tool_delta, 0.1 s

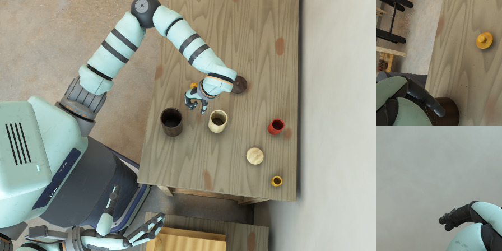R -93 570 25, 53 8 84, 85 -4 -53, 81, tips 13 -10 103, 18 89 104, 3 90 105. L 29 928 346, 9 91 -41, 85 -28 -44, 16, tips 13 -19 105, 13 -59 105, 5 -37 62. Camera 1893, 0 95 30, 100 0 0

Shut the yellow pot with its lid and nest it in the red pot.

R500500500500500500500 L514494499503507483500t500500500i500500500m500500500
